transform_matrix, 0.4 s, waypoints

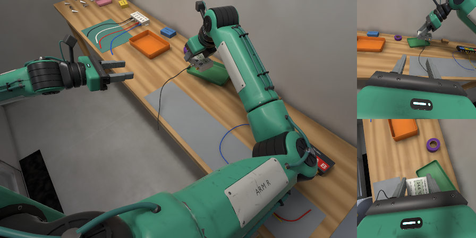R 737 -308 893, 45 38 -81, 65 -76 1, 54. L 582 -106 943, 60 -72 -35, -78 -63 -2, 55. Camera 115 -359 1339, 59 13 -80, 13 -99 -7
right matrix: 0.611 0.652 0.449 0.737 0.533 -0.758 0.375 -0.308 0.585 0.010 -0.811 0.893; gripper: 0.054
left matrix: 0.203 -0.775 0.598 0.582 -0.284 -0.631 -0.722 -0.106 0.937 -0.024 -0.349 0.943; gripper: 0.055

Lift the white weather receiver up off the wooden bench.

right matrix: 0.605 0.659 0.448 0.736 0.540 -0.752 0.377 -0.308 0.585 0.014 -0.811 0.893; gripper: 0.045
left matrix: 0.285 -0.764 0.578 0.621 -0.359 -0.645 -0.675 -0.191 0.889 -0.015 -0.458 0.921; gripper: 0.036
